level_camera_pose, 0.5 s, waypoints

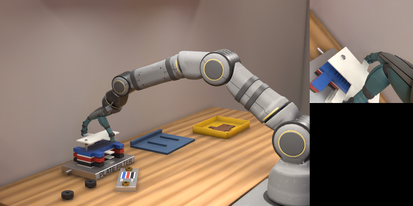R -180 437 1450, 1 100 7, -83 -3 56, 81, tips 13 -19 98, 17 99 98, 4 98 101. Base. Camera 1337, 0 22 98, 100 0 0
R455609613501600507417497556081t500500500i500500500m500500500 B500500500

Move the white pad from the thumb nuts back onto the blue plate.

R455611612t499506502i500496502m500495501
